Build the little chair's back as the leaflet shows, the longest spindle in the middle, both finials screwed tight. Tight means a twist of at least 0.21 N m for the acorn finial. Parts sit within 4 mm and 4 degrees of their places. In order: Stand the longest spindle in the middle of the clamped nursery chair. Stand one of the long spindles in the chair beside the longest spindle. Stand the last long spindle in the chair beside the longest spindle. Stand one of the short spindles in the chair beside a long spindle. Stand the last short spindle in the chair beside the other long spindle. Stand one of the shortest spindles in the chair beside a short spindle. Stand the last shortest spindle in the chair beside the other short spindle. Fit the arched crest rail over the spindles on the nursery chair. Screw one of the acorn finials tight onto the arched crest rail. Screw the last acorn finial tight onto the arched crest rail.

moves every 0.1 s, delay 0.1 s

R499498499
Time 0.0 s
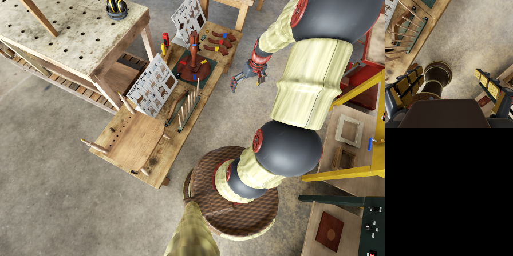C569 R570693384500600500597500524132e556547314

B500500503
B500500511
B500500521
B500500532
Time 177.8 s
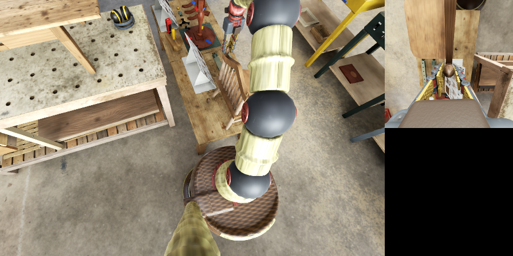C569 R547680439500600500407500462028e546567343

hold
R500498497500500500512
hold
hold
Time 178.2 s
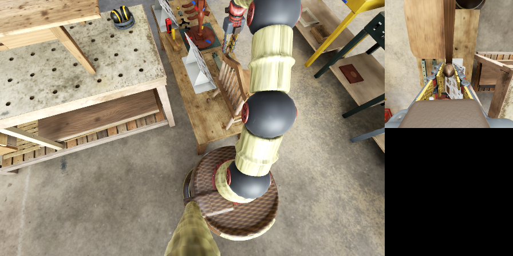C569 R547680439500600500407500463028e546566342

hold
R499498499
hold
hold
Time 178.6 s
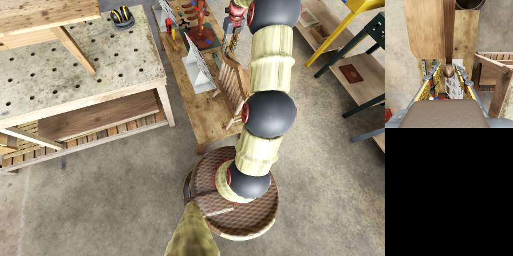C569 R547680439500600500407500463040e546566343

hold
hold
R500498498
hold
R500497499
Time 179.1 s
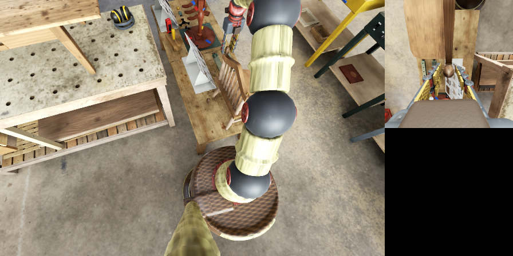C569 R547680439500600500407500463040e546567343

R500492499
R499485498
R499474498
R496466497500500500510
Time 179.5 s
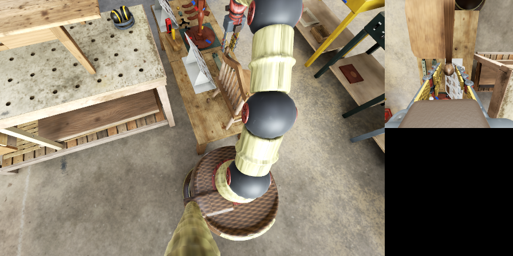C569 R547675439500600500407500463040e546564341

R488470492500496500500
R479482486500492500500
R468492480499487500500
R461499476499483500500
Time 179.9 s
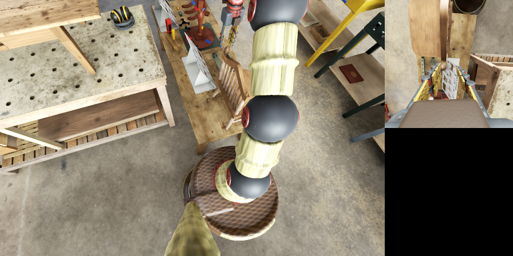C569 R541666435500600500410500456048e543559337

R459507475500481500500
R462513476500481500500
R467523478500482500500
R473531483500482501500
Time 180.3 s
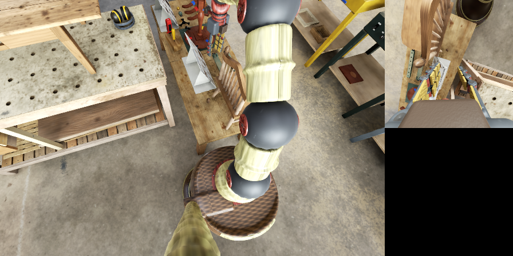C569 R525671425501600500426500433050e537555332

R482539488499481501500
R491544493500481501500
R498546496500482501500
R502545498500482501500
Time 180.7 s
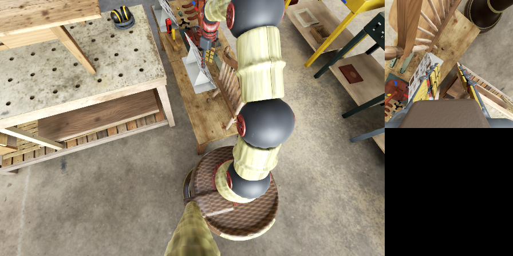C569 R518689421500600500448500415050e532560334

R503546499500482500500
R502546499501481500500
R502546499501481500500
R503546499501482501500
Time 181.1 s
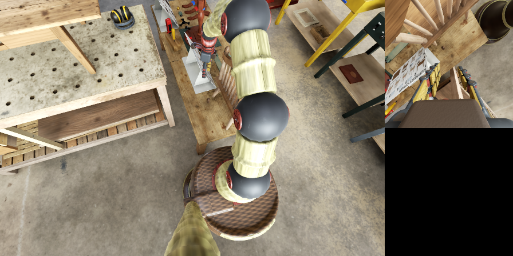C569 R518709421500600499473499404050e531570341

R503546499501482501500
R502546499501481500500
R502546499501481500500
R502545500501482500500
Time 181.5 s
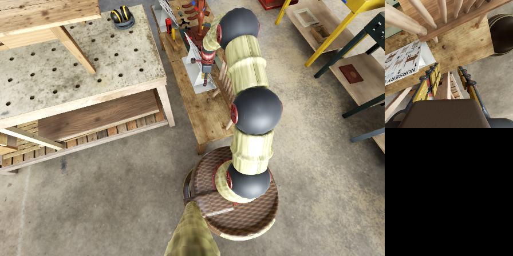C569 R519730421500600499501499400050e530583349

R504546500500482500500
R504546501501482500500
R506548501501486501500
R507549501501491501500
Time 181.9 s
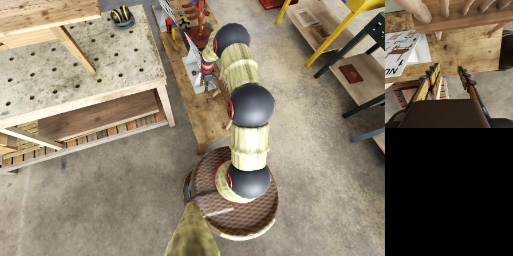C569 R520751422500600499527499404050e530598356

R508550502501496500500
R509550503
R510547503
R510541503
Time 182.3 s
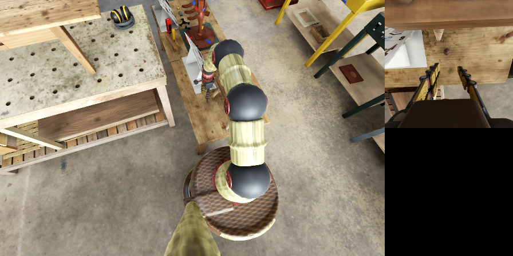C569 R524773423500600499533499405050e531617361

R507528503
R505516501
R502506500
hold
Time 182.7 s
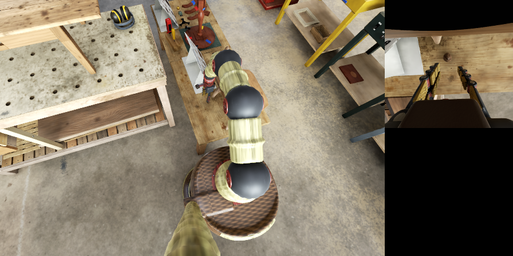C569 R526785424500600499532499405050e533629363

hold
hold
R501503500
R502508501
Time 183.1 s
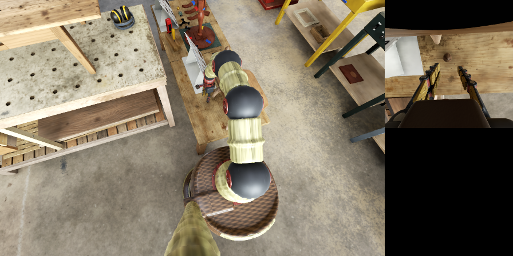C569 R526785424500600500532500405050e533630363

R503516502
R505521504
R509522504
R512519504
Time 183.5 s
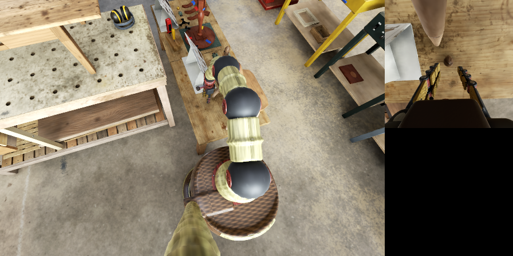C569 R528793426500600499532499405050e534638364

R510514502
R506508501
R502502500
hold
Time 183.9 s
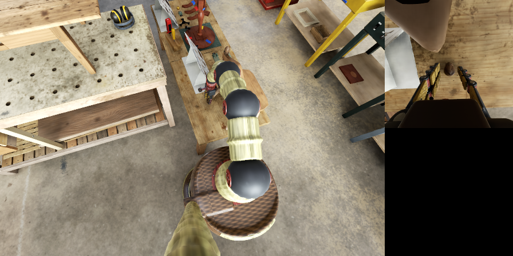C569 R531799427500600500532500405050e536645364

hold
R500499499500499500460
R500499499500499500460
R500498499500500500460
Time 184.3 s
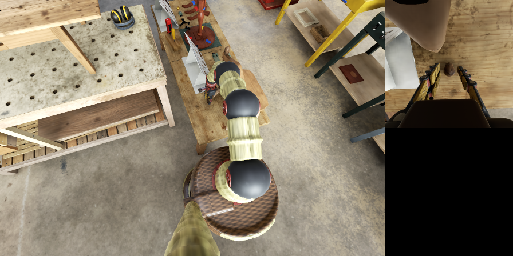C569 R531799427500600500533500406050e536646364

hold
R500498499500500500460
R500499499500500500462
hold
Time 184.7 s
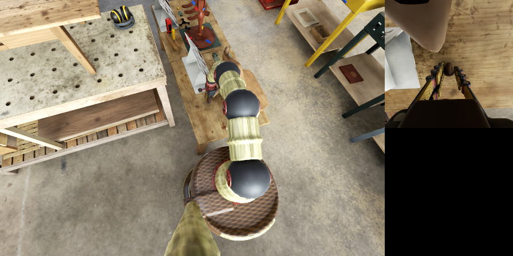C569 R531799427500600500533500406029e536646364

hold
hold
hold
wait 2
R498492498
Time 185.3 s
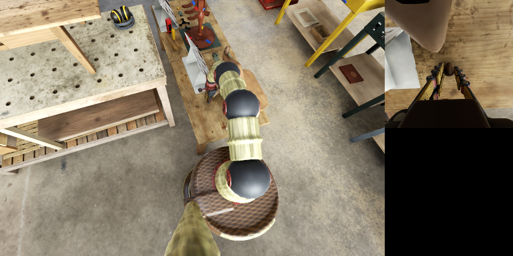C569 R531799427500600500533500406028e536646364

R495485497
R488473496
R482464493
R480455490500497500500
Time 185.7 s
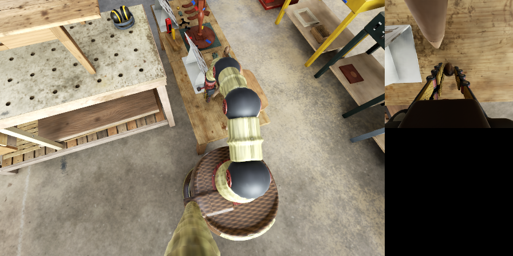C569 R528792426500600500533500406028e535640364

R484452488500494500500
R491451487499488500500
R498452486499483500500
R502453485499481501500
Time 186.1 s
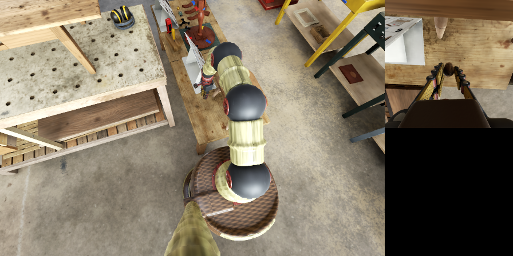C569 R522772421500600501545501411028e531619361

R503453485499481501500
R504453485498481500500
R504452485499481499500
R504452485499481500500
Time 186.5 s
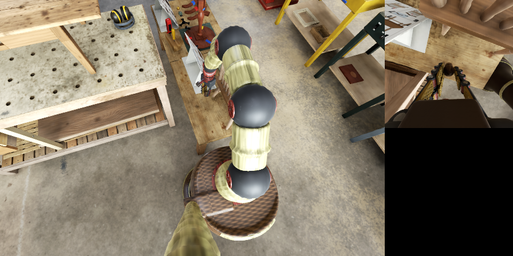C569 R523753415499600501568501426028e531600355

R504453485499481500500
R504453485499481500500
R504453485499480500500
R505453485499480500500
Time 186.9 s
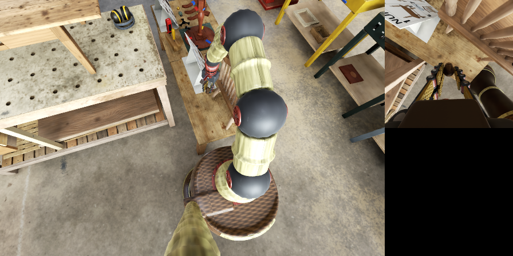C569 R524733408499600501585501448028e533582347

R506453485499481500500
R507453484499481500500
R508453483499481500500
R508454483499481499500
